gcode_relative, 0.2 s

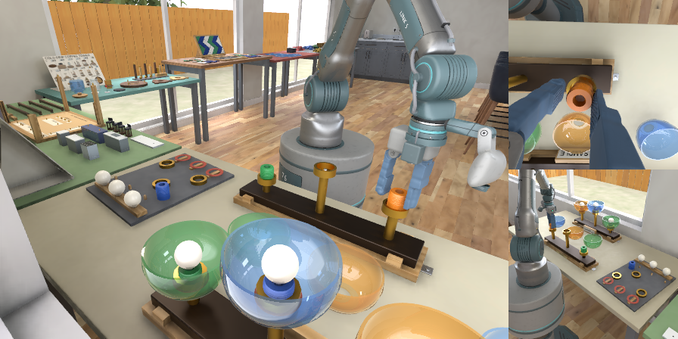R 202 486 153, 0 0 -100, -16 99 0, 46. Base. Camera 737 805 484, -43 -79 -44, -88 47 1

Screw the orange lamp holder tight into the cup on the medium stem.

G91 G1 X-6.9 Y-3.2 Z0.8 A-0.1 B-0.1 C22.7 S46.2
